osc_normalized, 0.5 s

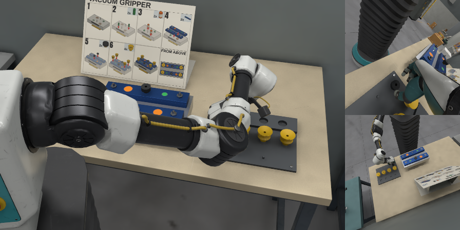R 330 -522 61, 0 1 -100, -5 100 1, 30, tips 15 16 124, 15 78 126, 6 44 74, -10 40 66, -22 39 59. Base. Camera -501 -296 938, 73 -7 -68, -10 -99 -1

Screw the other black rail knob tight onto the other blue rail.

[-0.004, -0.001, -0.034, 0.007, 0.000, 0.003, 0.39, 0.000, 0.000, 0.000, 0.000, 0.000, 0.000, 0.000, 0.000, 0.000, 0.000, 0.000, 0.000, 0.000, 0.000, 0.000, 0.000, 0.000, 0.000]
